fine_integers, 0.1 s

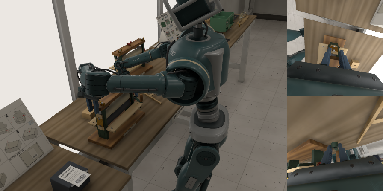R 423 -283 57, -51 38 -77, -60 -80 0, 21. L 488 126 216, 0 0 -100, 97 -26 0, 25. Base. Camera -92 1188 986, 26 -82 -51, -96 -27 -5
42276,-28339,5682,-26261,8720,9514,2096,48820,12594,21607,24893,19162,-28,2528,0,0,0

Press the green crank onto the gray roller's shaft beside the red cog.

42061,-28219,5797,-26347,7771,8892,15,48817,12596,21610,24892,19161,-27,2528,-3,3,3
